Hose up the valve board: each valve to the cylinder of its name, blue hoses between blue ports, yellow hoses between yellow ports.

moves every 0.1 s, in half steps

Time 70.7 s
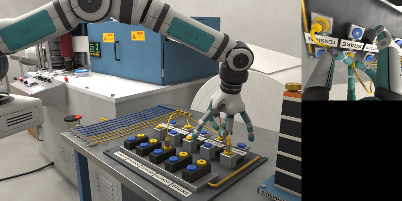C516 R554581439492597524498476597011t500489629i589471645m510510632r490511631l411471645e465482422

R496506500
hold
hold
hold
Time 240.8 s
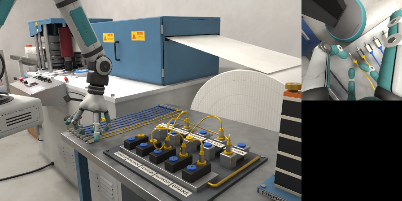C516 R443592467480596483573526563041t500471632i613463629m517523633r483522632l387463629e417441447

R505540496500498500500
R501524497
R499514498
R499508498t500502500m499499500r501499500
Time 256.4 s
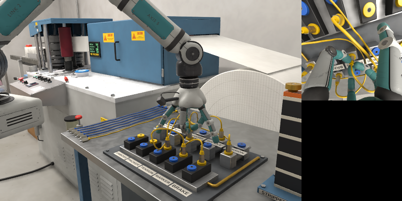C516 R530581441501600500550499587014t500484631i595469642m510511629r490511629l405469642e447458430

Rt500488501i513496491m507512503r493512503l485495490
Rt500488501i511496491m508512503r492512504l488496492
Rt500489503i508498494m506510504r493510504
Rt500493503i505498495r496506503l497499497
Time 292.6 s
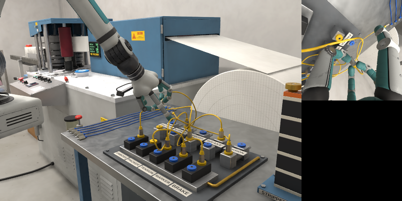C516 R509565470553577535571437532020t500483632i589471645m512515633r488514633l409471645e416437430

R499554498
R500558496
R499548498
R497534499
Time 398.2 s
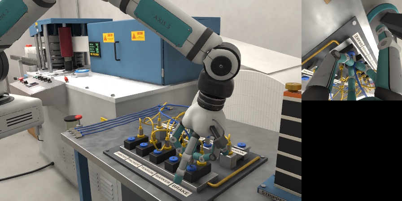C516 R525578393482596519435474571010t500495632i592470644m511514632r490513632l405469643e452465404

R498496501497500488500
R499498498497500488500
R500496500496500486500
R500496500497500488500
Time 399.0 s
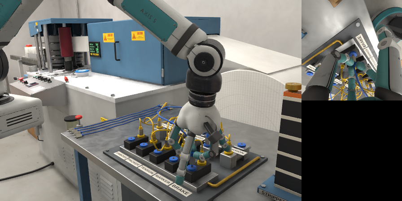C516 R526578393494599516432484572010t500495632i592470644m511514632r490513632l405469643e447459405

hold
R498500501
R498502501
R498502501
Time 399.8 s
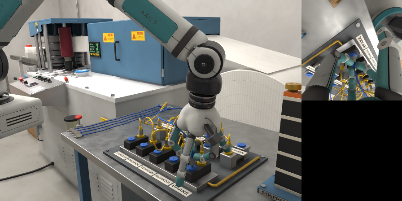C516 R526579393494599516432484572010t500495632i591470644m511514631r491514632l403468642e448460405

R496510502
R496510502
hold
hold
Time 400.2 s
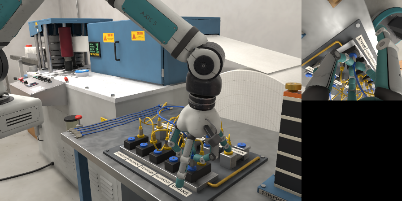C516 R526579393494599516432484572010t500494632i591471645m510514631r491514631l400468640e448460404

hold
hold
Rt500504497m498499500r501497498l501500500
hold
hold
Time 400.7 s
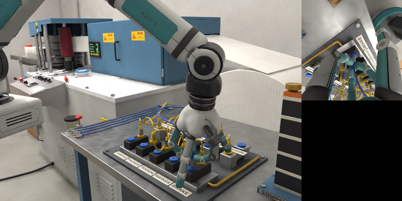C516 R526580393494599516432484572010t500494632i591471645m510514631r491514631l401468641e448460404

Rl503501502
Rt500505496i501500499r502496498l505502503
R497506503492500497500t500509493i502499498m496495498r504493496l503501502
R498506505482500494500t500513489m494492495r506490493
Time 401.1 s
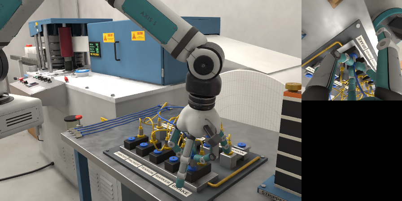C516 R526580392495599513432487572010t500494632i591471644m510514631r491514631l405469642e448460405

R496506506480498493500i500500499l502500501
R495506504480498493500t500513488i498501501
R494508502487500495500l502501501
R494510502t500513487l502501501
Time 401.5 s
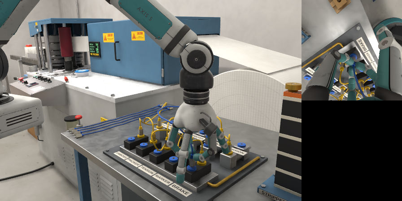C516 R526579393500600501432499573010t500495633i590471644m510514631r491513631l406469643e445456409

R494514500
R494518500
R496522502l502501501
R496524502t500512488m493491493
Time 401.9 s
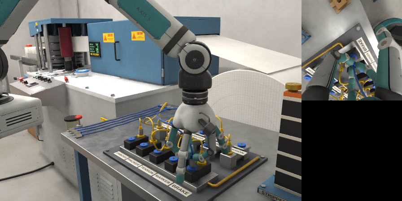C516 R525580393500600500432500573010t500495632i590471645m510514631r491514631l408470644e445456409

R494526500
R494528500
hold
hold
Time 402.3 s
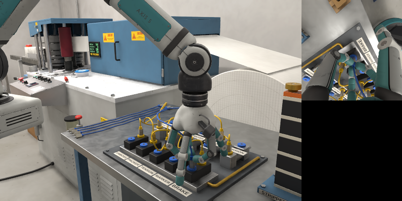C516 R525581393500600500432500573010t500494632i590471645m510514630r490514630l409471645e446457409

hold
hold
hold
R497508499
R498498501
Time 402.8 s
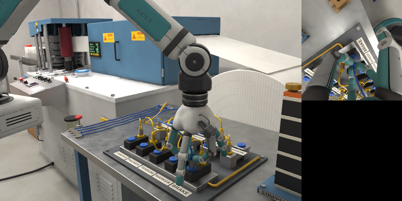C516 R525581393500600500432500573010t500494632i590471645m510514631r491513631l409471645e446457409

R498496501
R497494499t500510492m495493495r505493495l501500500
R497494499t500503497m498498498r502498498
Rt500500499m500500499r500500499l499500500
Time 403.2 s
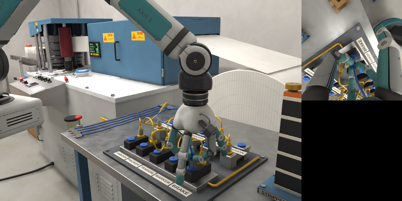C516 R525580393500600500432499573010t500495633i590471645m510514632r490513632l410471645e445457409

Rt500499499m501501499r500501499l499500500
Rt500498500r499501499
R498498501t500497501m501502500r499502500
Rt500492501i510497495m503504501r497504501l491497495
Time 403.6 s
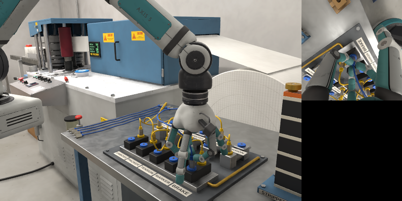C516 R525580393500600500432500573012t500493632i590471645m511515631r490514631l409471645e445456409

Rt500486500i516495491m505507501r495507501l485495490
Rt500484500i515495490m507509501r493509501l485495489
Rt500485500i512496491m508511505r492510504l488496491
Rt500487501i508497493m508511509r492511508l491497493
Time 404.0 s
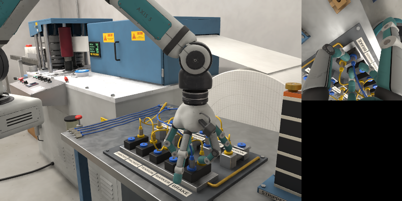C516 R525580393500600500431500573037t500477632i605466636m517523632r484523632l394466635e445456409

Rt500489503i507497494m507509510r493509509l494498495
Rt500493502i505498496m504505505r496505505l497499497
Rm501501501r499502501
Rm499499498r501499498l498499498
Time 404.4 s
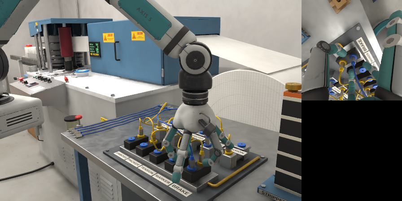C516 R525580393500600500431500573058t500466635i613463629m523531641r477531640l389464631e445456409

R496498502m498498497r501498497l497499497
R496496502m498498497r502498497
R496494502m498498497r502498497l498499498
R494492502m499498497
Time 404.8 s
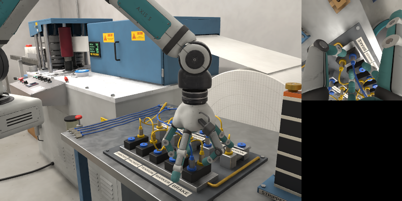C516 R525579393500600500431500573054t500466635i613463629m521529637r479528637l388464630e445456409

R494490502
R497488503r500500499
R497482503m500500499
R496478502
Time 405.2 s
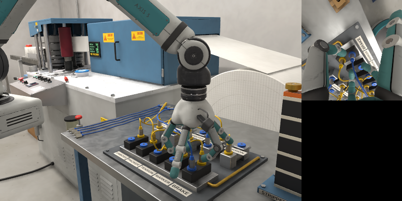C516 R524577394500600500431500573052t500466635i613463629m520527635r480528635l387463629e443454410

R496478502
R496480502
R496476502
R498472501
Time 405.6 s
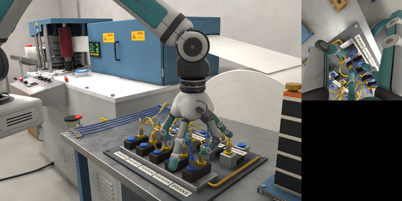C516 R524572394500600500431500573052t500466635i613463629m520528635r480528635l387463629e441452410

R498466501
R498460501
R498452501
R498444501t500502498m499498498r501498498
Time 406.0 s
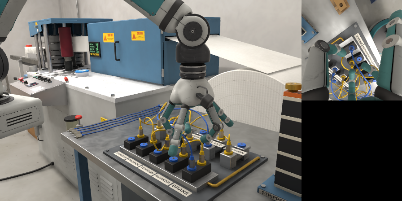C516 R524564394500600500431500573052t500466635i613463629m520528635r480528635l387463629e438449411

R498436501t500505498m497496498r503496498
R498436501r503496498
R498440501t500504499m497497499
R497452499
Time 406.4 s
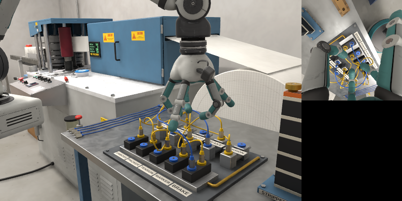C516 R524550394500600500431500573043t500470633i613463629m518524633r483524633l387463629e433446412

R497472499t500498501m499499499r501498499l501500500
R498490501t500502499i498501502m497495497r503495497l503501502
Rt500499500i500501500m500499500r500499500l500501500
Rt500500499m499499499r501499499l499500500
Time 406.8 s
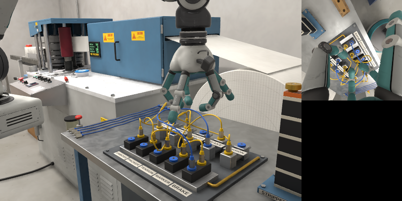C516 R524547394500600500431500573038t500471632i612464630m516521631r485521631l389464630e432445412

R495498504497500499500t500500501i501500499m501502501r499502501l498500499
R474500522497506499500t500501500i501499499
R449502545499512498500
R428502567497520497500
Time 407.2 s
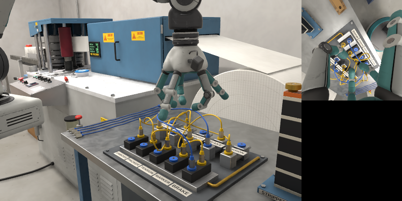C516 R519547399500600499435501576040t500471633i613463629m516523632r484523632l387464629e427442415

R414502579497528497500
R408504586497534497500
R408506586495538498500
R408506586495540498500
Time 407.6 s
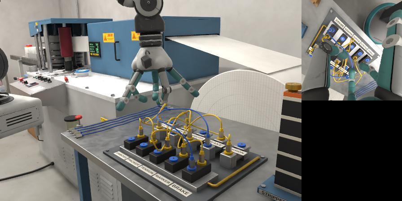C516 R499548417503600495456506590040t500471632i613463629m516523632r484523632l387464629e410434421

R410506585495544498500
R410504585493546499500
R410504585494548500500
R410506585494550500500
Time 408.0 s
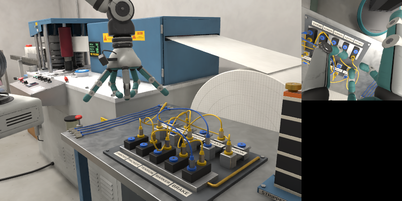C516 R479550436502599488490512599040t500471632i613463629m516523632r484523632l387464629e395431424

R410506585494550500500
R411504587494550502500
R411506587494550502500
R412506586495548504500
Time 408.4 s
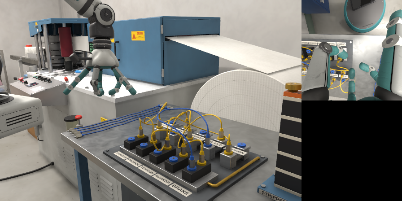C516 R458551455497598483527517595040t500471632i613463629m516523632r484523632l387464629e389431424

R412508584494546507500
R412514584496544506500
R414522584496542506500
R421542576496538506500
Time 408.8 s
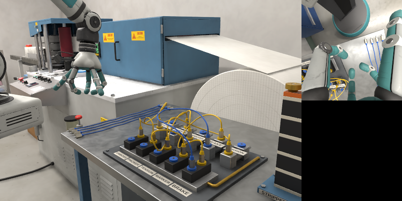C516 R438555474488597480557523579040t500471632i613463629m516523632r484523632l387464629e390431428

R434566564498534505500
R462590538500528504500
R490606513500520504500
R503600501502512504500
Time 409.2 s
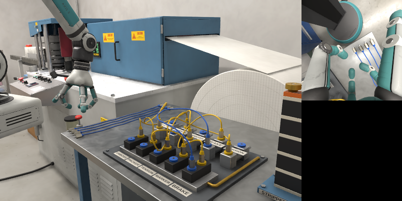C516 R429574483482596481571526565040t500471632i613463629m516523632r484523632l387464629e401435443

R504582498
R501560497
R501542497
R501520497
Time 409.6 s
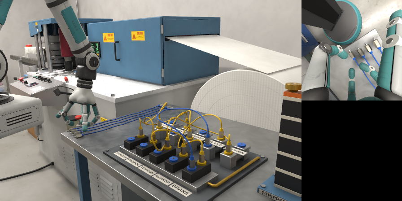C516 R429588483481596482572526564040t500471632i613463629m516523632r484523632l387464629e409440453

hold
R499498498
hold
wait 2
R501498497
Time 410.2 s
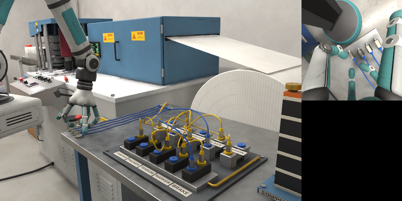C516 R429589483481597482572526564040t500471632i613463629m516523632r484523632l387464629e409440454

R503498497
hold
hold
hold
R497520493500506500500
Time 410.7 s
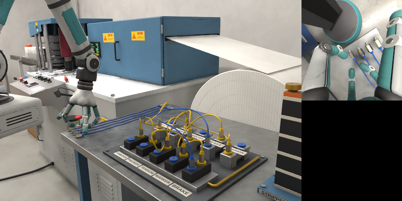C516 R429589483481597482572526564040t500471632i613463629m516523632r484523632l387464629e410440454

R493540488500512500500
R494538492502510499500
R498524496
R498514496
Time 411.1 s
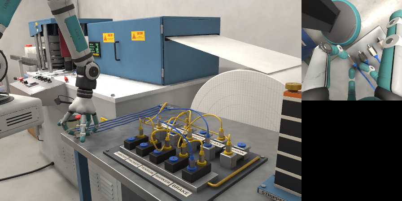C516 R428597481480597484576526559040t500471632i613463629m516523632r484523632l387464629e414444458

R501506497t500502500m499499500r501499500
R501504497t500505500m498497500r502496500
hold
R499502498t500504500m497497500r502496500
